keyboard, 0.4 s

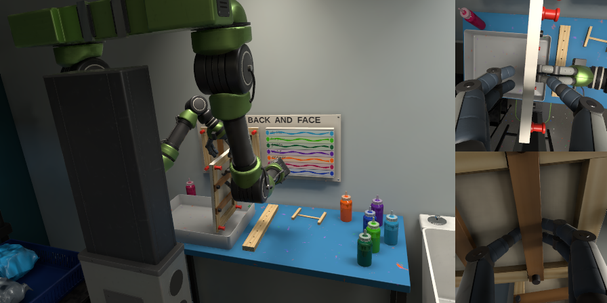R -59 558 1378, -92 -9 39, 8 -100 -3, 23, tips 0 -20 144, 12 20 146, -12 20 146. L -65 446 1373, 6 94 35, 92 9 -39, 46, tips 0 32 145, 12 -31 147, -12 -31 147. Base. Camera 805, -3 30 95, 100 10 0

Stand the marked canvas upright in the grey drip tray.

R> x15 L> f10 w4
